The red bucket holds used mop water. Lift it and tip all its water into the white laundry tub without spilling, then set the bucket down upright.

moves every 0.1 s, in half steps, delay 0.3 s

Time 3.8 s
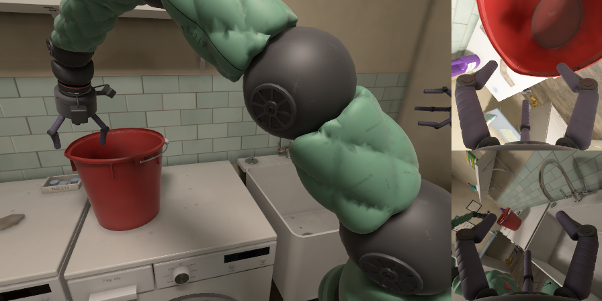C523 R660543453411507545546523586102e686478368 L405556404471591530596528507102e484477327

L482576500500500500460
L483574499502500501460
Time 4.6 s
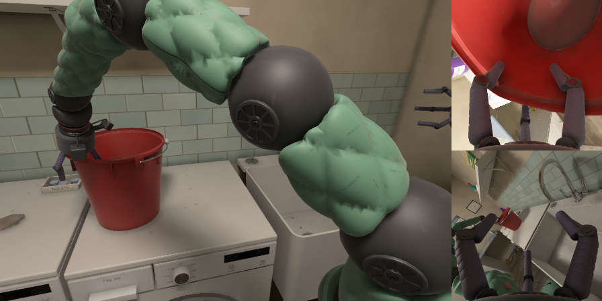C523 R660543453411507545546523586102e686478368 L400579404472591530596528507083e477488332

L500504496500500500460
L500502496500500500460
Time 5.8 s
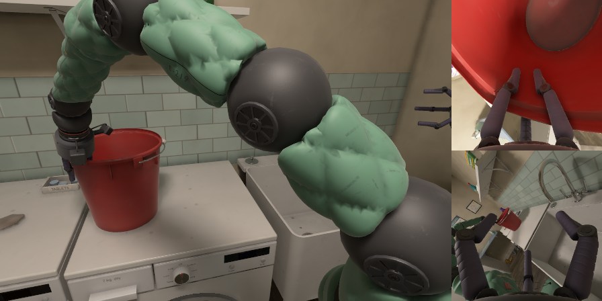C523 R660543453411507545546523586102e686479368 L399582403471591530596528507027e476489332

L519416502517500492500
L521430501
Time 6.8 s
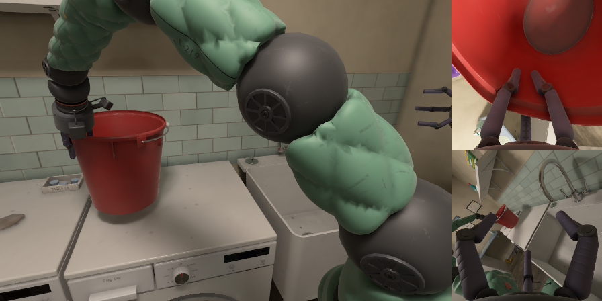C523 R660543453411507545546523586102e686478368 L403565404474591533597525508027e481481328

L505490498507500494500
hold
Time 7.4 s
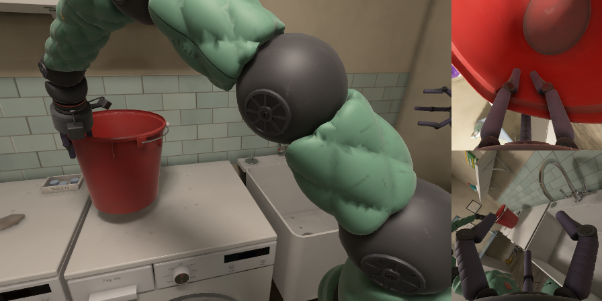C523 R660543453411507545546523586102e686478368 L403565404475590535597524508027e481481328

L577486523507510494500
L598486531507514494500
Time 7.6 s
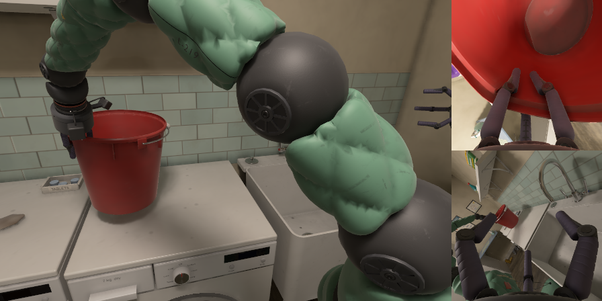C523 R660543453411507545546523586102e686478368 L404565404474590536597525508027e481480328

L615488537507518494500
L629488541507522494500
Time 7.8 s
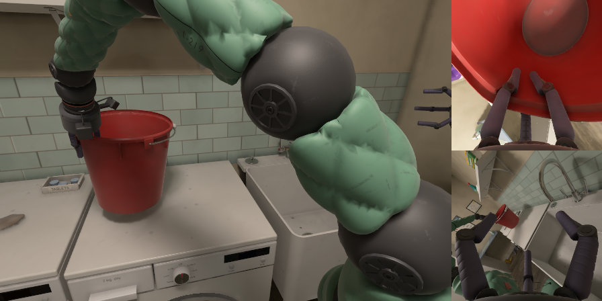C523 R660543453411507545546523586102e686478368 L409565406475590536597524506027e483479327

L633488546505526494500
L632490547507528494500
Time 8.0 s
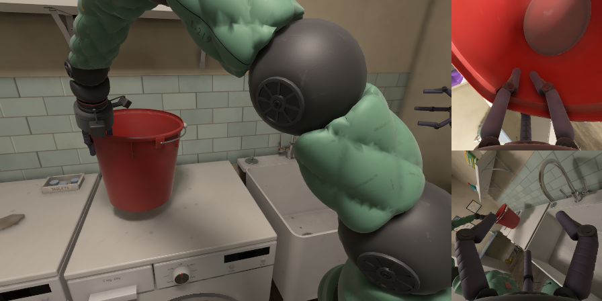C523 R660543453411507545546523586102e686478368 L417564409476590538597525502027e486476327

L631492551506528496500
L630494553507528494500
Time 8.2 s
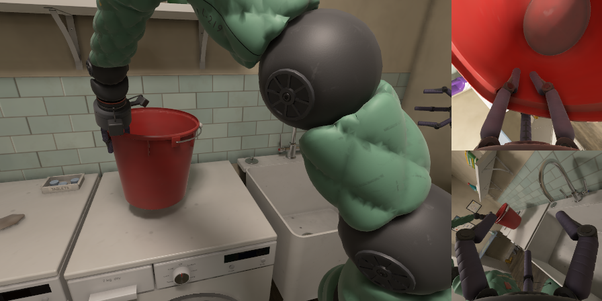C523 R660543453411507545546523586102e686478368 L425564412478590539597525497027e489473326

L631494555505530494500
L630494557506534492500
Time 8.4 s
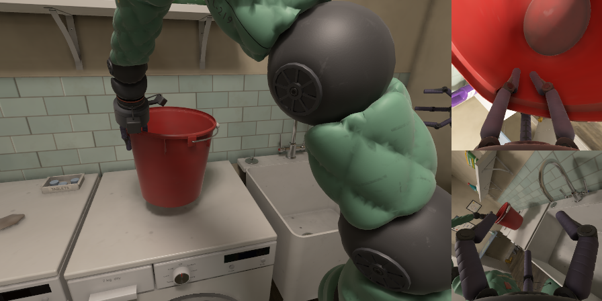C523 R660543453411507545546523586102e686478368 L436564416482590540596525489027e492471326

L629494559505534494500
L626494560504534495500
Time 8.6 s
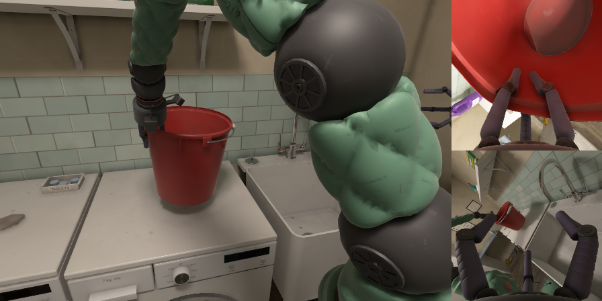C523 R660543453411507545546523586102e686478368 L450564422485589542594526479027e495469327

L626496562504536495500
L627494564505538494500
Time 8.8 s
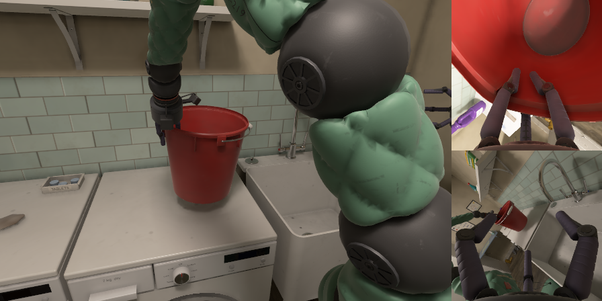C523 R660543453411507545546523586102e686478368 L461564427491589544592525469027e497468329

L624496565506538492500
L624494565505536494500
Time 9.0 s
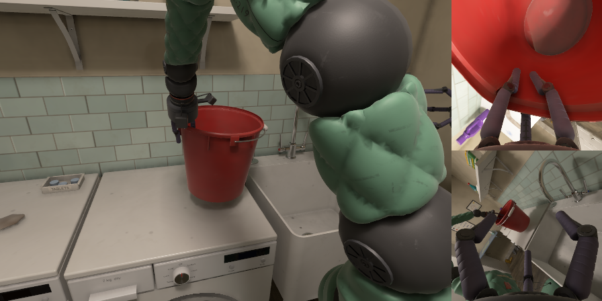C523 R660543453411507545546523586102e686478368 L472564433494590544588526460027e500468331

L622496565503538493500
L621494566503540495500
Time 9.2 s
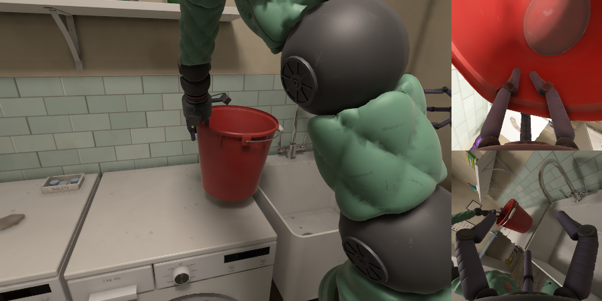C523 R660543453411507545546523586102e686478368 L483564439500589545583525450027e502469335

L621492566504540495500
L615478566503538504500
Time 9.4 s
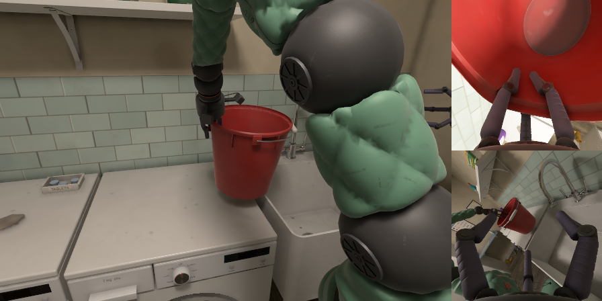C523 R660543453411507545546523586102e686478368 L493565445504589545577526441027e504469339

L608464562504536511500
L591448554501534521500
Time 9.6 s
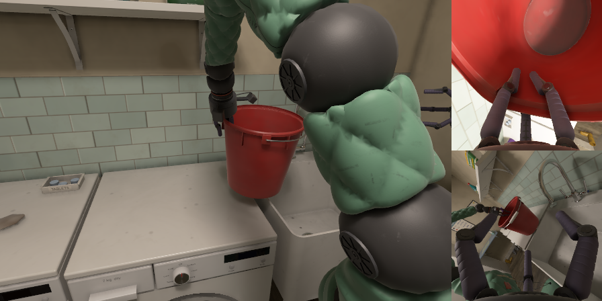C523 R660543453411507545546523586102e686478368 L504565451510590543568525432027e506471344

L576440545503528526500
L559434535506522529500
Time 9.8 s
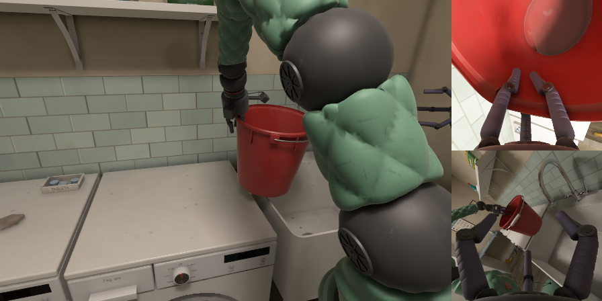C523 R660543453411507545546523586102e686478368 L511564456511590543562528426027e509472350

L550438526507518532500
L541444517507516532500
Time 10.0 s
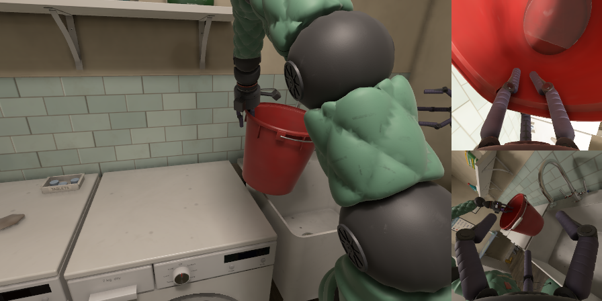C523 R660543453411507545546523586102e686478368 L522560462506591541548533419027e514473354

L536452513506512534500
L532460506508510535500
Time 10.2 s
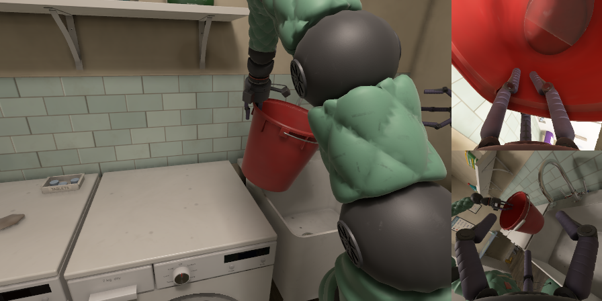C523 R660543453411507545546523586102e686478368 L527555466497590543538540417027e519472356

L530468501507508537500
L529476494506508538500
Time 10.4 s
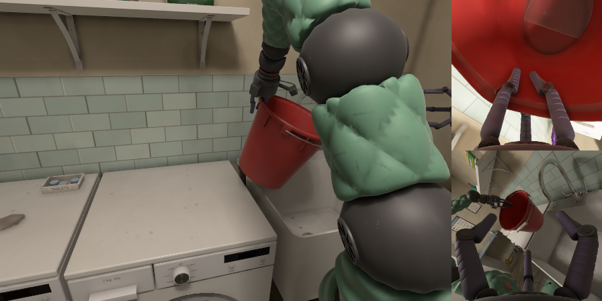C523 R660543453411507545546523586102e686478368 L530551468488588545529547416027e524471357

L532482489506506538500e544500523
L537490487506502538500
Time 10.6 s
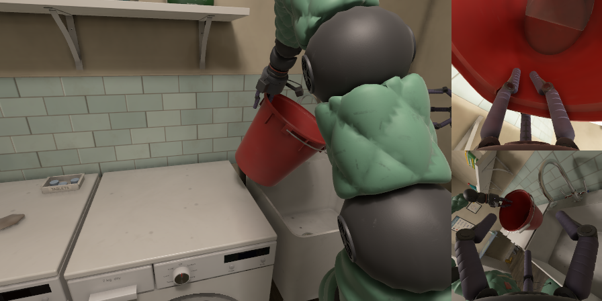C523 R660543453411507545546523586102e686478368 L533548469477585548520553417027e528470357

L542496487508500539500
L547502485510500540500
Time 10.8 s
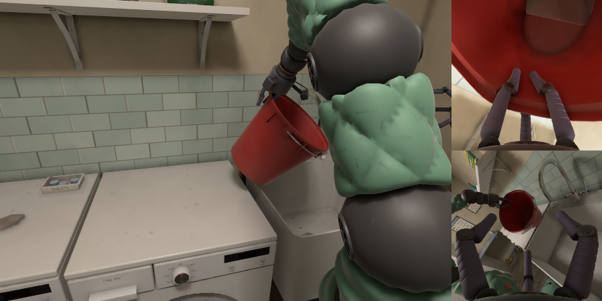C523 R660543453411507545546523586102e686478368 L535547469469581550513556418027e532470357

L551508482509500542500
L552510483508500539500
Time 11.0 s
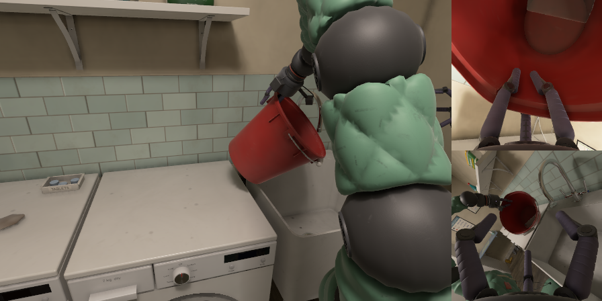C523 R660543453411507545546523586102e686478368 L538546468459575552505559419027e535470358

L552514483507500537500
L549516486506500534500
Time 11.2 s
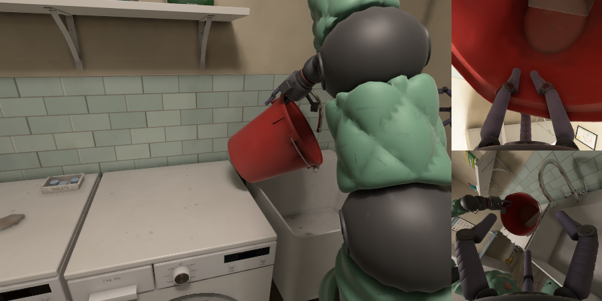C523 R660543453411507545546523586102e686478368 L543547467448565555496562422027e540471360

L544518486504500533500
L542518487502500532500
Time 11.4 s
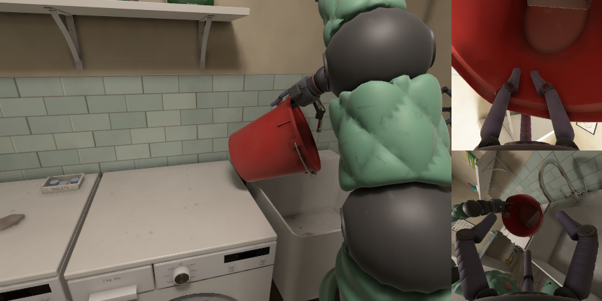C523 R660543453411507545546523586102e686478368 L548549466440557556488563424027e545473362

L542518487502500528500
L539520488503500526500
